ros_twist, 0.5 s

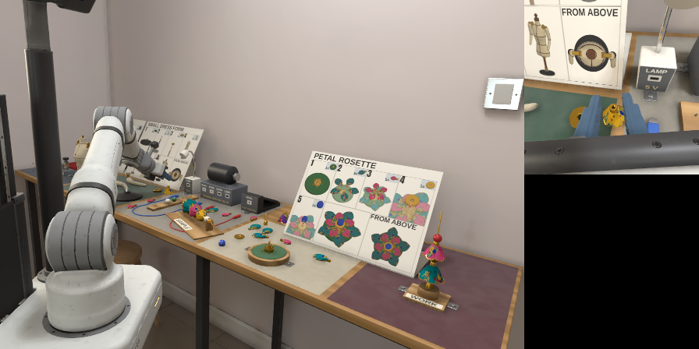R 23 854 77, 35 76 -54, 91 -42 -1, 26. Base. Camera 385 -695 475, 3 97 -23, 100 -2 5

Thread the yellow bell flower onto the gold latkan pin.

twist: {linear: {x: 0.008, y: 0.016, z: -0.030}, angular: {x: 0.00, y: 0.00, z: 0.00}}
gripper: {position: 0.026}
cmd_vel: {linear: {x: 0.000, y: 0.000}, angular: {z: 0.000}}
